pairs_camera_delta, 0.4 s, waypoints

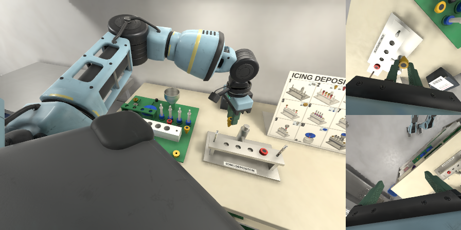R 425 161 -21, 0 73 68, -67 -51 55, 110. L 223 13 524, 16 71 68, -11 -67 73, 25. Base. Head 48 43. Camera 1409, 0 -74 -68

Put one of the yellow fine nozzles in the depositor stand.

R: position x=+0 y=+0 z=+1 rotation rx=+0.0 ry=-0.1 rz=+0.1 | L: position x=+62 y=+61 z=-31 rotation rx=-0.1 ry=-3.7 rz=-3.9 grip=-11 | base forward=+0 left=+0 turn_left=+0.0 | head pan=-0.1 tilt=+0.0
